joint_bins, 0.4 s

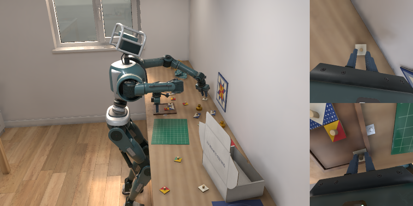R joints 87 -7 -110 110 -100 72 122, 233 84 28, 0 0 -100, -5 -100 0, 20. L joints 91 24 -118 57 -100 64 86, 654 273 51, 29 29 -91, 71 -70 0, 24. Torso joints 398. Base. Camera 126 -1837 1026, 4 90 -44, 100 -6 -3

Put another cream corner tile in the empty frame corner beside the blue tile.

133 130 134 133 132 132 129 59 117 123 129 110 129 120 120 1 128 128 128 128
